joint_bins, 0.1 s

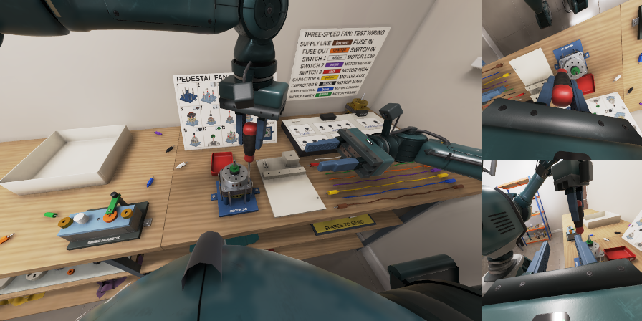R joints 90 92 -106 119 -1 63 -105, 326 -215 240, 0 100 0, 100 0 0, 48. L joints 122 1 -100 85 123 -85 46, 381 -81 257, 0 0 -100, 56 83 0, 29. Torso joints 383. Base. Head -10 45. Camera 109 -13 474, 70 -12 -71, -17 -99 0

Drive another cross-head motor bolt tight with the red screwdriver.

128 128 128 128 128 128 127 112 132 126 122 127 134 132 167 0 129 128 128 128 128 128
